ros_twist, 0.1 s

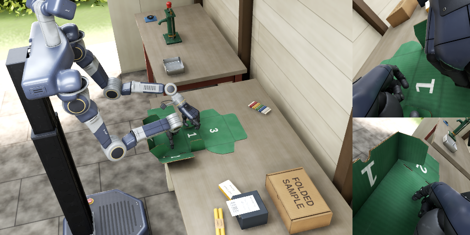R 454 -11 15, 1 1 -100, 4 100 1, 65, tips 18 -9 122, 15 99 125, 6 44 74, -10 40 66, -21 39 60. L 580 37 16, 9 -11 -99, -59 79 -14, 28, tips 16 -17 106, 16 -77 107, 6 -44 74, -10 -40 66, -21 -39 60. Base. Camera 256 -1456 1314, 13 77 -62, 97 -22 -8

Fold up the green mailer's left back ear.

right_twist: {linear: {x: 0.000, y: 0.000, z: 0.000}, angular: {x: 0.00, y: 0.00, z: 0.00}}
right_gripper: {position: 0.061}
right_thumb: {thumb_x: 0.000, thumb_y: 0.000, thumb_z: 0.000}
right_index: {index_x: 0.000, index_y: 0.000, index_z: 0.000}
right_middle: {middle_x: 0.000, middle_y: 0.000, middle_z: 0.000}
right_ring: {ring_x: 0.000, ring_y: 0.000, ring_z: 0.000}
right_little: {little_x: 0.000, little_y: 0.000, little_z: 0.000}
left_twist: {linear: {x: 0.001, y: 0.001, z: 0.100}, angular: {x: 0.00, y: 0.00, z: 0.00}}
left_gripper: {position: 0.028}
left_thumb: {thumb_x: 0.000, thumb_y: 0.000, thumb_z: 0.000}
left_index: {index_x: 0.000, index_y: 0.000, index_z: 0.000}
left_middle: {middle_x: 0.000, middle_y: 0.000, middle_z: 0.000}
left_ring: {ring_x: 0.000, ring_y: 0.000, ring_z: 0.000}
left_little: {little_x: 0.000, little_y: 0.000, little_z: 0.000}
cmd_vel: {linear: {x: 0.000, y: 0.000}, angular: {z: 0.00}}
